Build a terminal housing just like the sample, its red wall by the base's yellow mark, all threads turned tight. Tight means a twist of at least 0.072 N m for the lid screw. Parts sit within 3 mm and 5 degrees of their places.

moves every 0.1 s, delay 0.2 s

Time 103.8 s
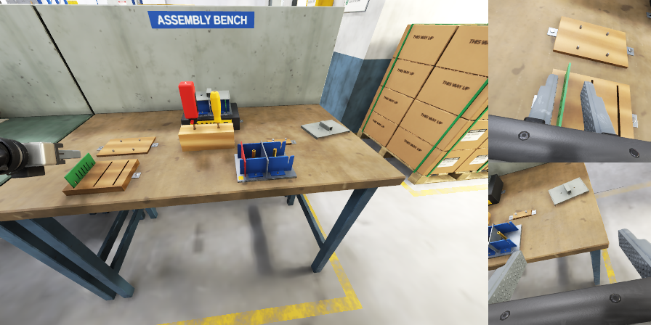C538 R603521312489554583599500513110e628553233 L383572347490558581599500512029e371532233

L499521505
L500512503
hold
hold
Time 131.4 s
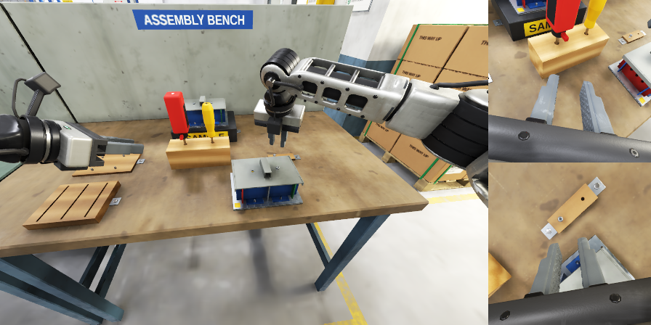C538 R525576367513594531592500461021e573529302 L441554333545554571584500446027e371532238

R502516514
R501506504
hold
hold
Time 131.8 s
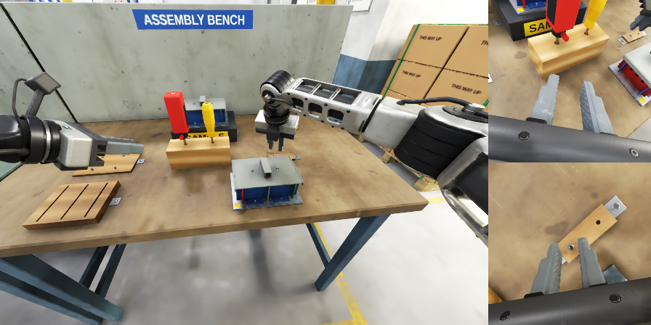C538 R526582373513594531592500462021e568532303 L441554333545554571584500446027e371532238

R499508500500500500505
R499516500
R499517500
R500513500
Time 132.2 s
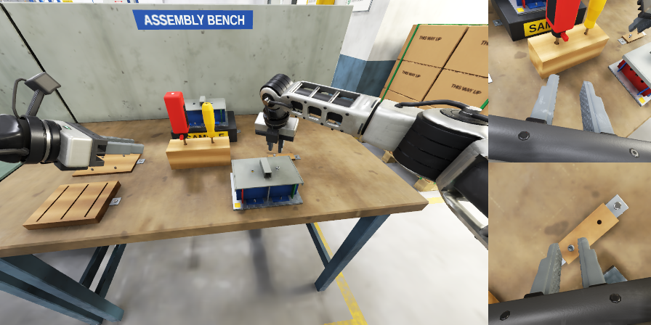C538 R526585373513594532592500462021e568534303 L441554333545554571584500446027e371532238

R500507500
hold
hold
hold
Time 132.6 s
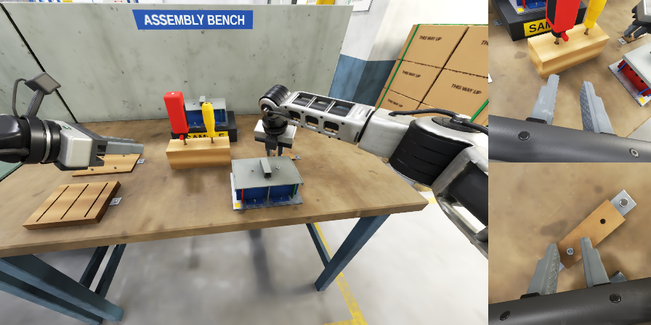C538 R526589373513594532592500462026e568536303 L441554333545554571584500446027e371532238

hold
R500500500500500500474
hold
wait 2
R500499500
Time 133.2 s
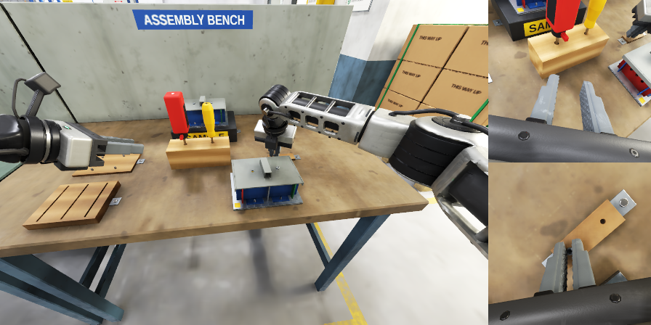C538 R526589373513594532592500462008e568536303 L441554333545554571584500446027e371532238

R500496500
R499490498500499500500
R496484493500497500500
R492478487500495500500
R489472481500492500500
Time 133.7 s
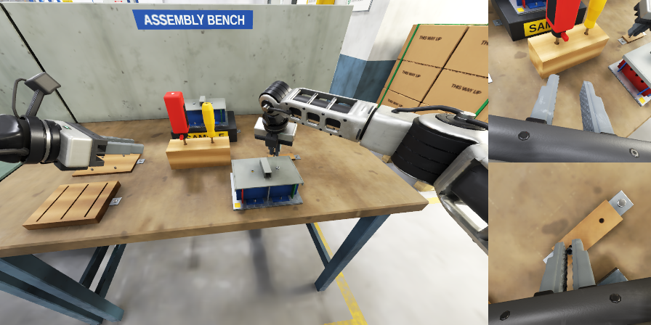C538 R525585371512594532593500464008e569534303 L441554333545554571584500446027e371532238

R486468476500489500500
R484467473499488500500
R482470471499487500500
R480476468500486500500
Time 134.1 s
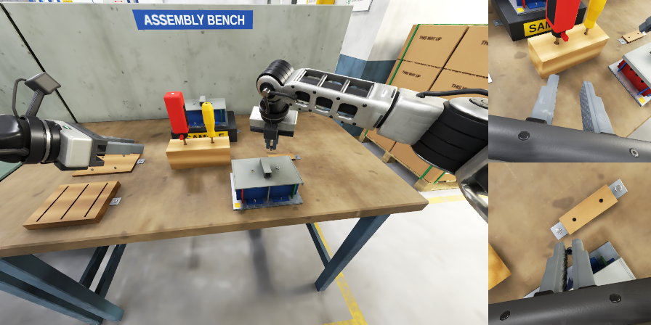C538 R518569360507594534598500481008e574528302 L441554333545554571584500446027e371532238

R480488465500485500500
R479501464499484500500
R480511467499486500500
R484514474500489500500
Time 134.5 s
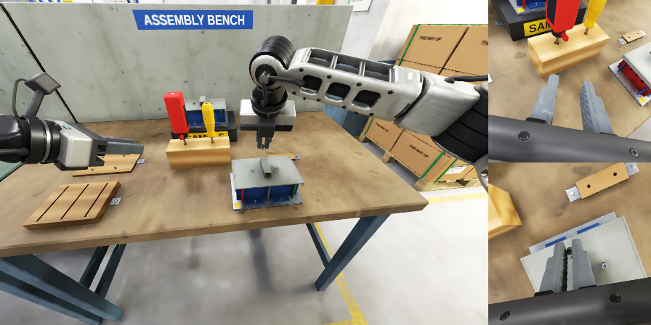C538 R510565346500594535600500501008e577525301 L441554333545554571584500446027e371532238

R490510483500492500500
R496505492
hold
hold
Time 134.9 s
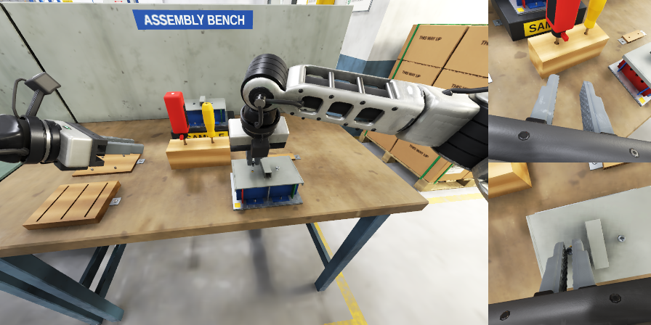C538 R505569338496594534599500513008e577527301 L441554333545554571584500446027e371532238

hold
R500504501
R500509501
R500510500
R500508500
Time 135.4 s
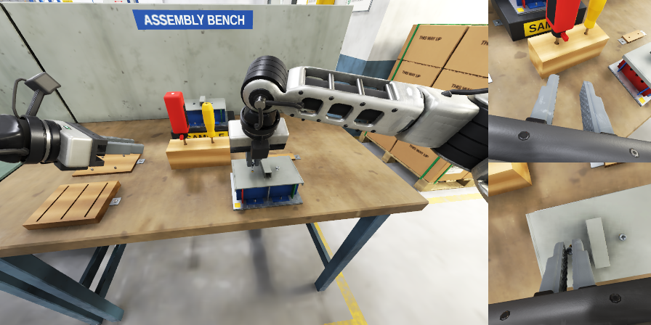C538 R505572338496594534599500513008e577528301 L441554333545554571584500446027e371532238

R500506500
R500505500
R500503500
hold
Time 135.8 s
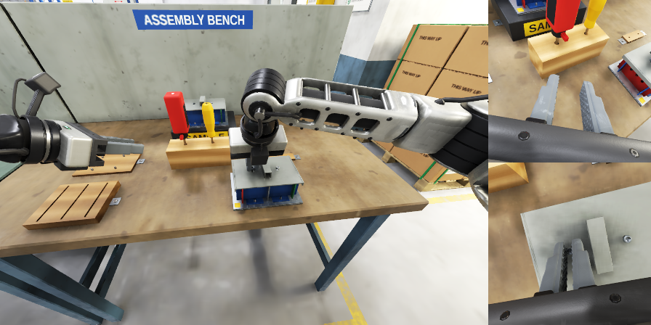C538 R505574338496594534599500513008e577530301 L441554333545554571584500446027e371532238

hold
R500500500500500500513 L500500500500500500540
L500500500500500500540
L500500500500500500538
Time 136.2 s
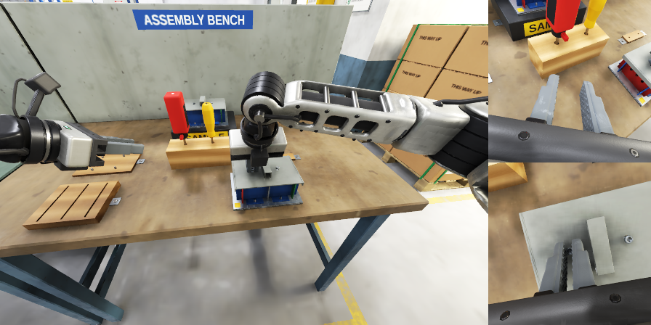C538 R505575338496594534599500513008e577530301 L441554333545554571584500446027e371532238

hold
R500499500 L501500502500499500500
R500494500 L507498511499492500500
R500489500 L512495522499486501500
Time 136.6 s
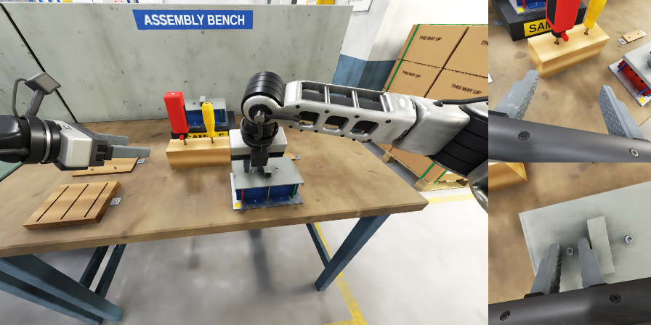C538 R505575338496594534599500513021e577530301 L441554333545554571584500446072e371532239

R500485500 L515493526499483501500
R502481500500499500500 L514494525499481500500
R512476498503498501500 L513495522500481500500
R525474496507496501500 L513496520500481500500
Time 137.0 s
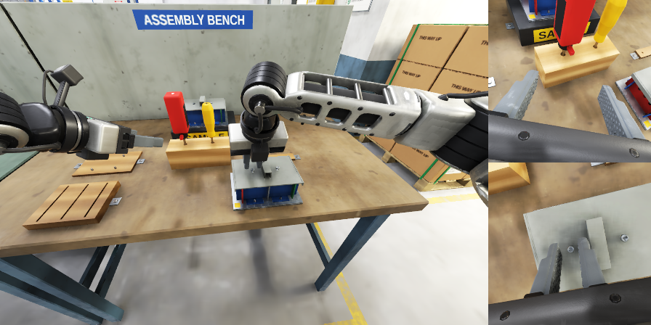C538 R505569338496594534599500513021e577527301 L446552342529556578594500465072e375530258

R537479495510494502500 L513497517499482500500
R544487494512493503500 L512497516499482500500e528491542
R546492493513493503500 L513498514499482500500
R546493492513493503500 L512499511499483500500
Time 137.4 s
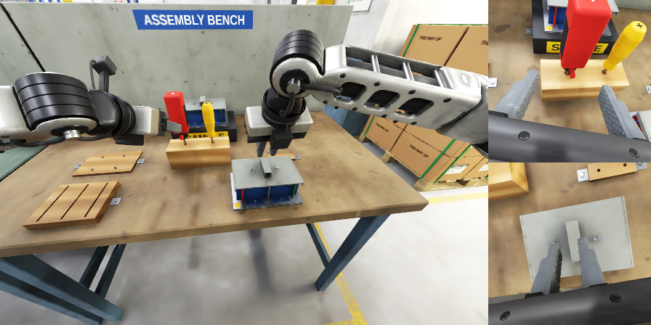C538 R521559336489588547598501522021e595525293 L452551352503557582600500496072e385528278

R546494492512493503500 L507500506500489500500
R546495492512493503500
R546495492513493504500
R546495492513493505500
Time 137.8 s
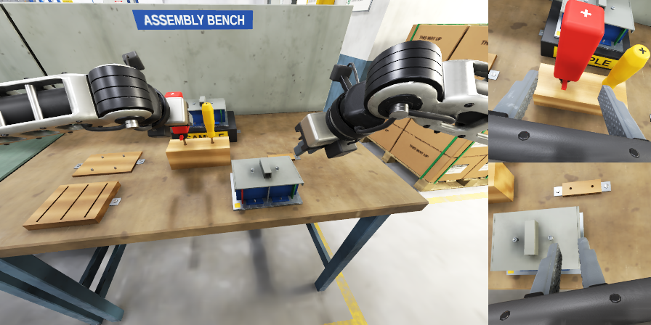C538 R538557333480578560595500531021e618530272 L456550355489557581599500513072e393526287

R546496492512493505500
R545497492511494505500
R539498493510494505500
R530499495508495504500
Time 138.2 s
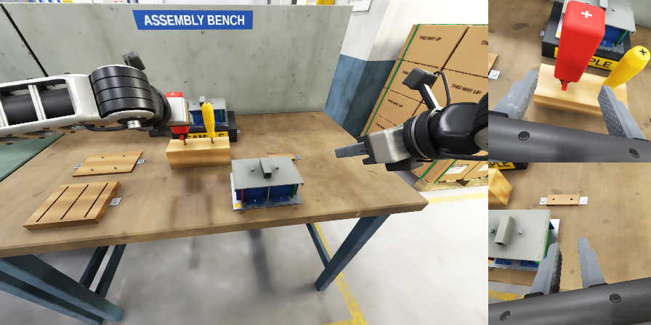C538 R561555329467562571591500542021e630532240 L456550355490557582599500513072e393526287

R517499498505498502500 L500500500
hold
hold
hold
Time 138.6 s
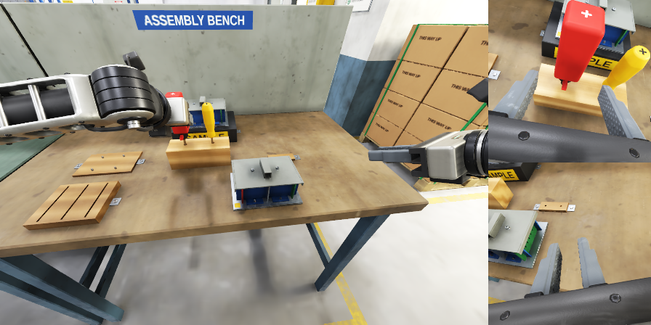C538 R569554328461554575589500546021e631531227 L456550355490557581599500513072e393526287

hold
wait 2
L500500499
hold
hold
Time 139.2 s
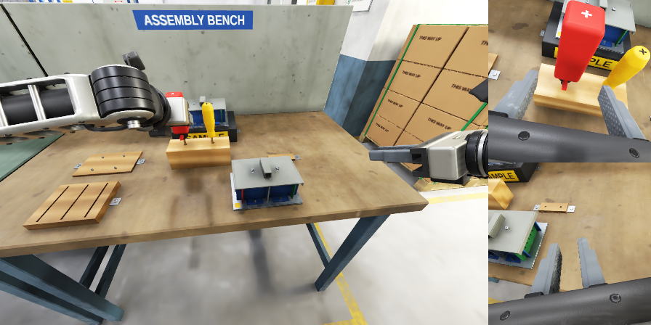C538 R569554328461554575589500546021e631531227 L456550355490557581599500513072e393526287

hold
L498508515500499500500
L495517529500498500500
L495520531
L496517527500499500500
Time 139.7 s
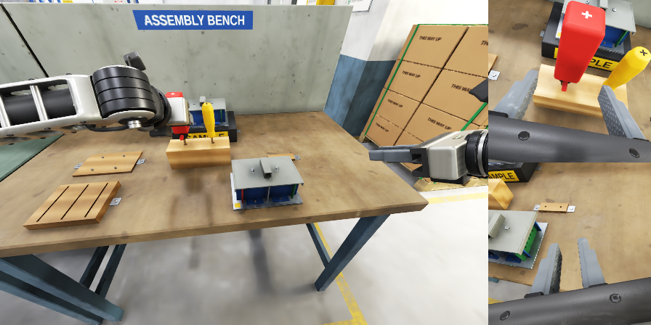C538 R569554328461554575589500546021e631531227 L455553359489557581599500514072e394528289

L497512520
L498508514
L499503507
hold
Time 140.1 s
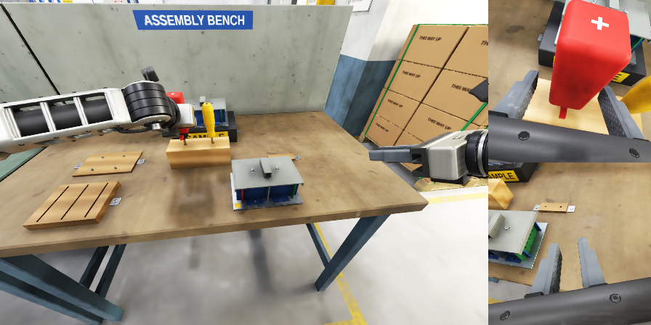C538 R569554328461554575589500546021e631531227 L453559370488557581599500515072e397531291

hold
L500500499500500500460
L499500500500500500460
L500500500500500500460
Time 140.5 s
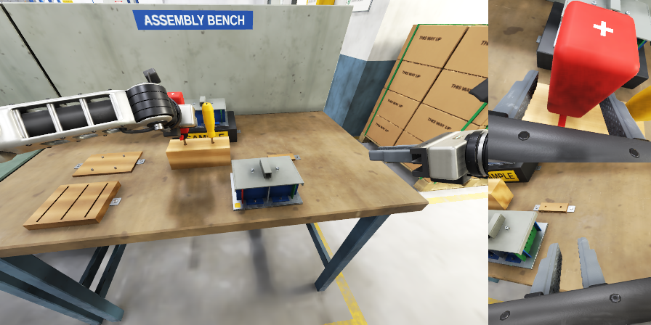C538 R569554328461554575589500546021e631531227 L453560371488557581599500515065e397531291

L499500500500500500460
L500499500500500500490
L500493500500500500490e499493499
L500484500500500500490
L500473500
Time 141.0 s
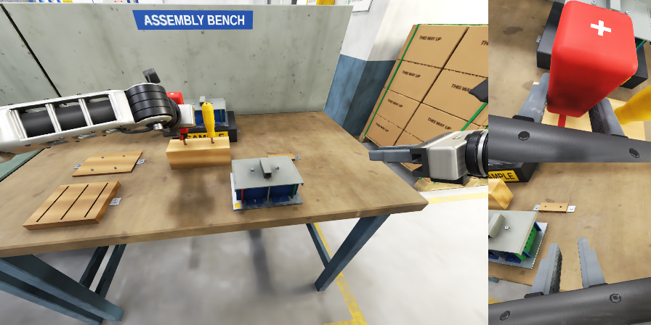C538 R569554328461554575589500546021e631531227 L453560371488557581599500515042e397530291

L500466499
L500460499
L502456498
L510460488500503500500
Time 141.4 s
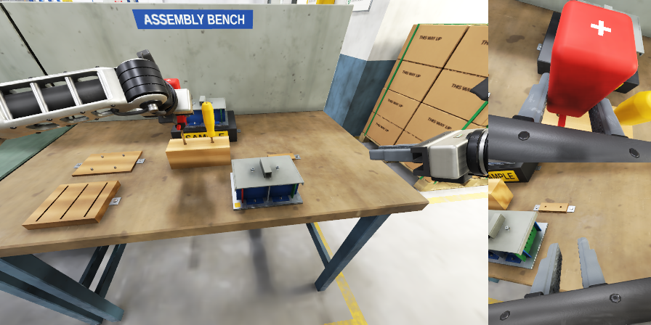C538 R569554328461554575589500546021e631531227 L453547370488557581599500515042e397524291

L518467476500505500500
L527480468500507500500e502486499
L533491465500509500500
L537498466500510501500
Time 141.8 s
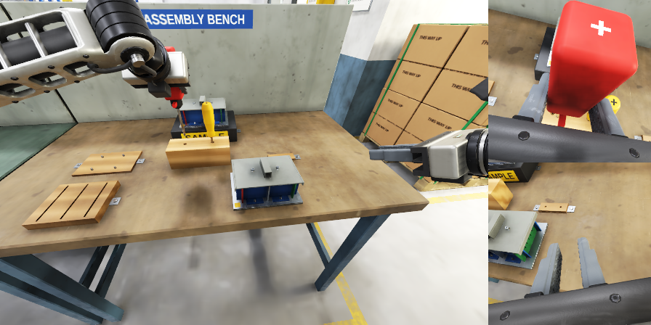C538 R569554328461554575589500546021e631531227 L461531361494558581600500508042e399518291

L540501469500510500500
L543502472500510500500
L545502476500510500500
L548502481500510500500e527494515
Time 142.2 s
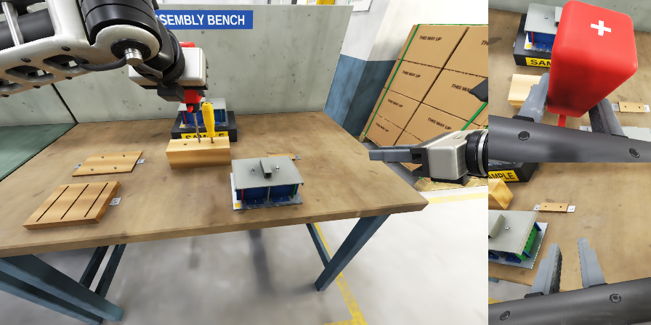C538 R569554328461554575589500546021e631531227 L476531349504558582600500494042e405515295

L549503485500511500500e530494514
L550504489500510500500e531494513
L550505493500510499500
L549507498500510500500
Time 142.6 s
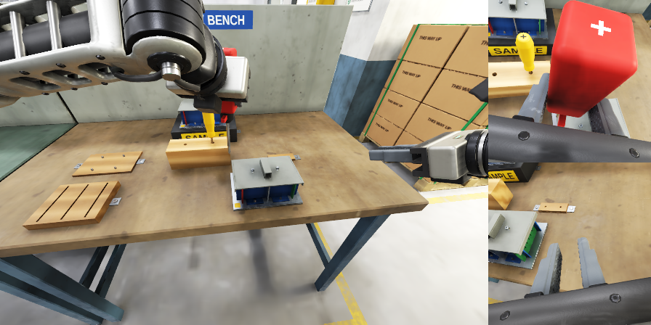C538 R569554328461554575589500546021e631531227 L497533341517558580598501479042e419513301

L546510501500509500500
L539513502500507500500
L529513503500505500500
L515507503500503499500
